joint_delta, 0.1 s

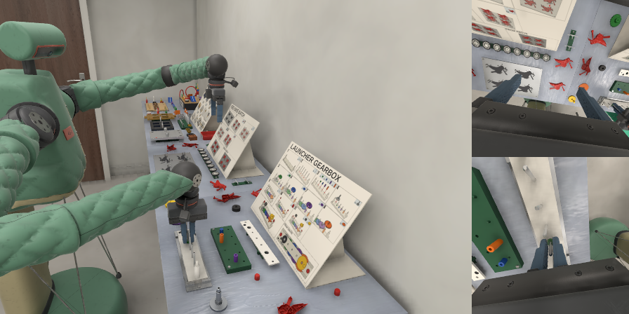R joints 33 86 -40 128 -98 86 -51, 539 -486 36, 0 0 -100, -100 -3 0, 11. L joints 100 26 -82 100 101 -100 76, 730 -24 300, 0 0 -100, 0 -100 0, 110. Torso joints 575. Base. Camera 452 -1259 613, 27 89 -37, 96 -28 3

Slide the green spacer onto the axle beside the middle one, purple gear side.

R498499498500496497501489 B500500500
